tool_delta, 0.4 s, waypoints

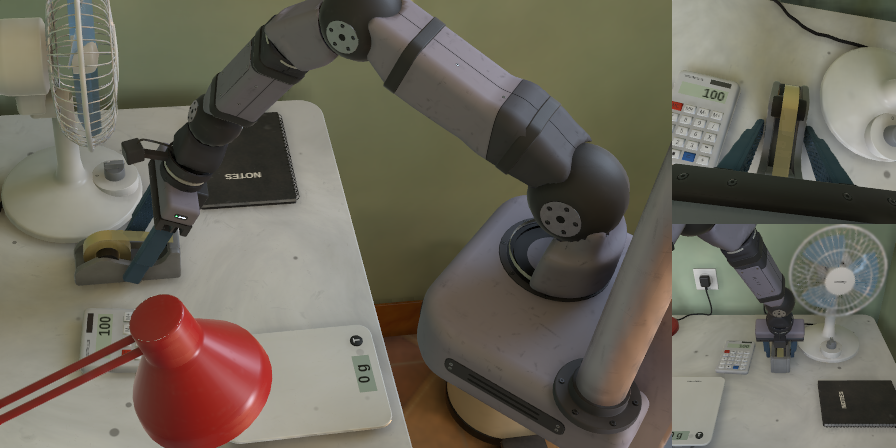R -197 1159 1050, -43 90 -9, -19 1 98, 63. Camera 1186, 6 71 70, 100 -8 0

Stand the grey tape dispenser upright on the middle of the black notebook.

R506500488500500500484
